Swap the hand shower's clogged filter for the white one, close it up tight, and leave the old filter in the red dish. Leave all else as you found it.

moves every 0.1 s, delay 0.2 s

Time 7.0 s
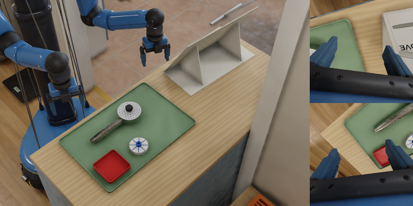C549 R419791500500600500595500532094e362756551 L499808580500600500595500532094e432773617

hold
R504504501499491499500 L494503496
R511511502497478498500 L486508490
R515516503496470498500 L482510485500514500500
R516517503496468497500 L483509482500535500500
R516518503496468496500 L485507479500547500500
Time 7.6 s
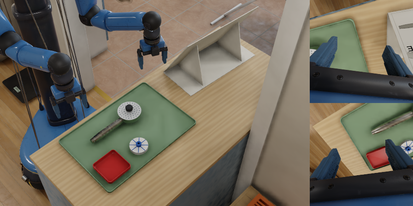C549 R423795501502600497585500552094e362756552 L496811577500600500596500529094e430773617

R517518504496468496500 L485507477500550501500
R517518504497468496500 L486507474500551501500
R517519504498468495500 L486507470499551500500
R516519504498468495500 L485507466499551500500
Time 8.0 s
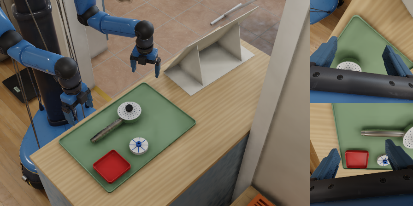C549 R430803502509599494550500587094e363757554 L488814568500600501591500459094e428773617

R515519505499468495500 L484507465500551500500
R515519505500468494500 L484507464500550500500
R514519504500468494500 L484508463499550501500
R513519504501468495500 L484508464499551501500
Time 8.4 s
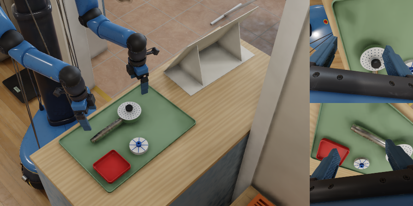C549 R437812504519598500502500600094e364757554 L481818552500600501535500406094e431773614

R512520505502468495500 L484507466500551500500
R511519505502469495500 L487505471499548500500
R509517505502470496500 L490504479499546500500
R506513504502476497500 L494502487500537500500
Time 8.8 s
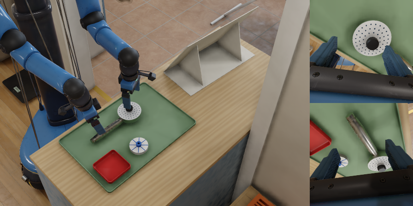C549 R443821506524596513454499589094e367752549 L474821537500600501459501409094e433772606

R502506502501488498500 L498500494500519500500
R500501501
hold
hold
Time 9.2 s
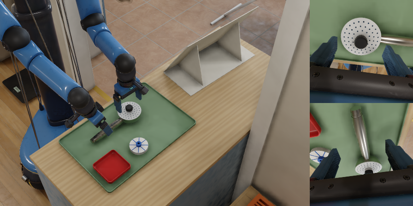C549 R445825507523595521431500573094e374743543 L472822532500600501424501435094e434771602

L499500501
hold
R499500500 L499500499500501501500 B500500501
R497500499 L498500499 B501501502
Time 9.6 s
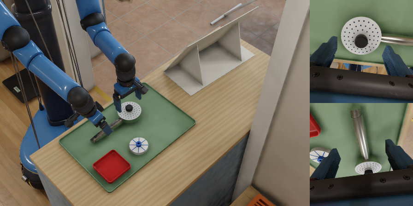C549 R445825507523595521432500573094e374744543 L472822532500600500424501435094e434771602

R494500499500501500500 L496500498500501500500 B502501504
R492500498 L493500497 B503501507
R491500497500502500500 L492499496500502500500 B503502509
R488500497500502500500 L490499496 B504502510
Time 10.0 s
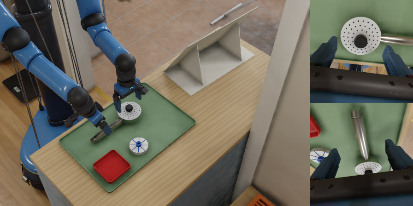C549 R445825507523595521432500573094e373745544 L472822532500600500424500435094e435771602

R486500498500502500500 L489500495500502500500 B505502511
R485500497500503500500 L487500494500503500500 B505503514
R483500496500503500500 L485500493500503500500 B505504516
R481499496500503500500 L484500493499503500500 B506504517
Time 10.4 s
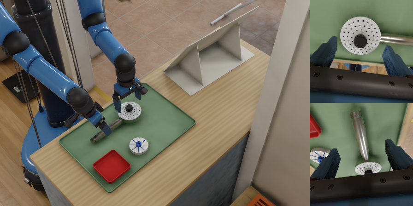C549 R445825507523595521432500573094e372750544 L471822532500600500424500435094e436771603

R480500496500504500500 L483500493499504500500 B507503517
R478500495500504500500 L482500492500504500500 B508504519
R476500495500504500500 L480499490500504500500 B508504520
R476500494500504500500 L479499490500504500500 B508505521
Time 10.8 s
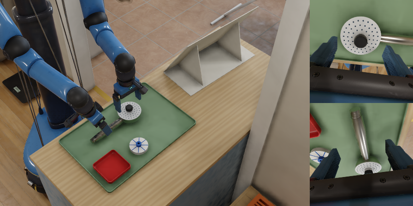C549 R445825507523595521432500573094e371756545 L471822532500600500424500435094e437771604

R476500495500504501500 L479500490500505501500 B508505522
R474500495500505501500 L479500491500505501500 B509505523
R474500495500505500500 L479500491500505500500 B509504523
R473500495500505500500 L477500490500505500500 B509505523
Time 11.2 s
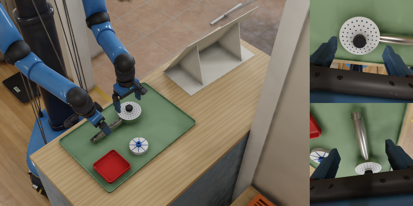C549 R445825507523595521432500573094e370762545 L471822531500600500424500435094e440771605

R473500494500505500500 L477499489500504500500 B509505523
R474500494500504500500 L477499490500504500500 B509505523
R475500494500504500500 L478500491500505500500 B508505523
R474500495500505500500 L479500491500505501500 B508505523
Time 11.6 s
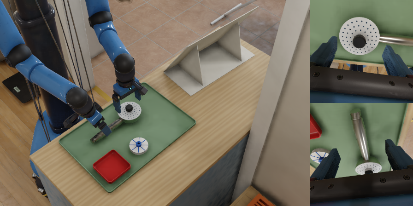C549 R444825506523595521432500573094e370766546 L471822531500600500424500435094e443771605

R475500496500505500500 L479500491500504501500 B508505523
R476500496500504500500 L479499491500504500500 B509504522
R477500495500504501500 L480499491499504500500 B508504520
R478500494500504501500 L482500491499504500500 B507504519
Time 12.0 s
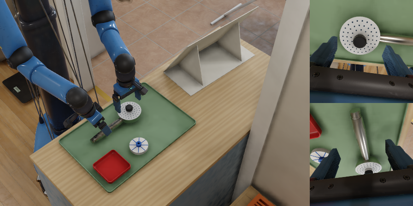C549 R445825507523595521432501573094e370769547 L471822532500600501424500435094e445770606

R479500495500503500500 L483500492500504500500 B507504518
R481500497500503500500 L484499493500504500500 B507504517
R482500497500503500500 L485500494500503500500 B506503516
R485500497500503500500 L487500494500503500500 B505503514
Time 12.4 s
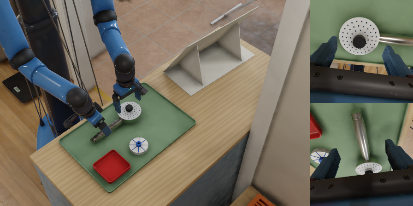C549 R444825506523595521432500573094e371771547 L471822531500600500424500435094e447770607

R486500497500503500500 L488499495 B505503512
R488499497500502500500 L489499495500502501500 B504502510
R490500498 L492500496500502501500 B503501509
R492500498500501500500 L494500497 B502501507
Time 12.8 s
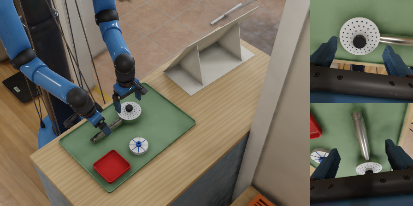C549 R445825506523595521432500573094e372772548 L471822531500600500424500435094e449770608

R494500499 L495500498500501500500 B502501505
R497500500500501500500 L496500499 B501501503
hold
hold
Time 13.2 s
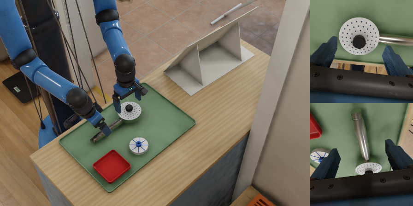C549 R445825506523595521432500573094e373772549 L471822531500600500424500435094e449770608

R499499500
hold
hold
hold
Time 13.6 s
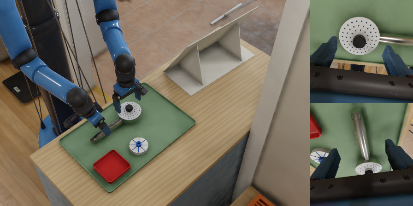C549 R445825506523595521432500573094e373772549 L471822531500600500424500435094e450770608

R500502500500500500460 L500501500500501500460
R501511502500500500460 L501509502500506500460
R502521503500500500460 L501517503500510500460
R502526502500499500465 L501517503500512500500
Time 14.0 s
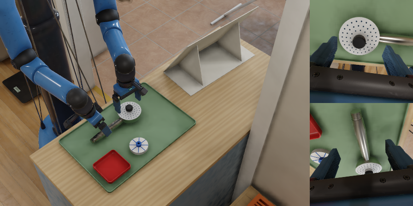C549 R445826506523595521432500573094e373772549 L471823531500600500423500437094e449770608

R501526501 L501512502500512500462
R500521501 L501506501500508500500
R500514500500500500460 L500502500499503499460
R500506500500500500460 L500500500499500499460
